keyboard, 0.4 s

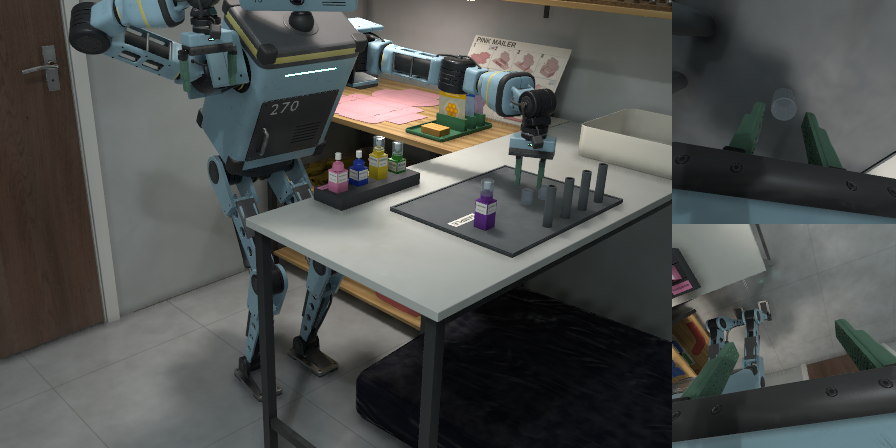R -301 398 1773, 0 100 0, -80 0 -59, 110. L 503 669 1833, 0 100 0, -93 0 36, 43. Base. Camera 736, 0 40 92, 100 0 0

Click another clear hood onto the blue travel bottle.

L> f19
